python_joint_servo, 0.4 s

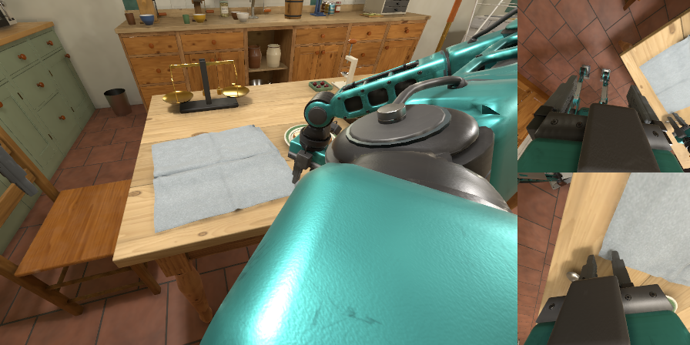R joints 65 120 -95 122 87 -57 -81, 192 -503 32, 5 2 -100, 99 -13 5, 30. L joints 104 5 -86 76 102 -98 73, 451 -42 242, 0 0 -100, 0 -100 0, 94. Torso joints 134. Camera 82 -72 445, 37 -65 -67, -87 -50 0
right.servo_j([1.127, 2.096, -1.665, 2.133, 1.523, -0.998, -1.409])
right.gripper.move(0.030)
left.servo_j([1.807, 0.079, -1.499, 1.323, 1.779, -1.714, 1.270])
left.gripper.move(0.094)
torso.move(0.134)

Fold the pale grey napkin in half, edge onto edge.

right.servo_j([1.169, 2.034, -1.603, 1.986, 1.640, -1.001, -1.252])
right.gripper.move(0.027)
